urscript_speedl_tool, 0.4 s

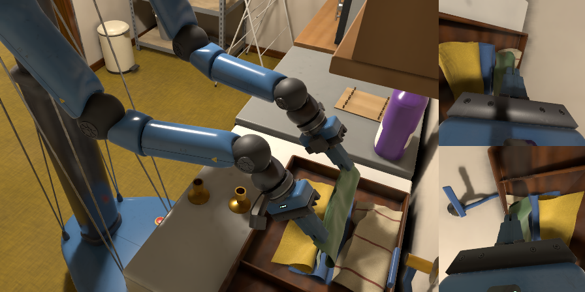R 204 627 427, 64 69 -33, -61 72 32, 3. L 307 626 627, 64 69 -33, 62 -72 -32, 3. Base. Camera 1610, 0 67 74, 100 0 0

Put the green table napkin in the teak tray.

speedl(in_tool([-0.004, 0.028, 0.009, -0.06, 0.01, -0.01]), a=5) # right
rq_move(246) # right
speedl(in_tool([0.003, -0.030, 0.007, 0.06, 0.00, 0.00]), a=5) # left
rq_move(246) # left
set_base([0.000, 0.000, 0.000])
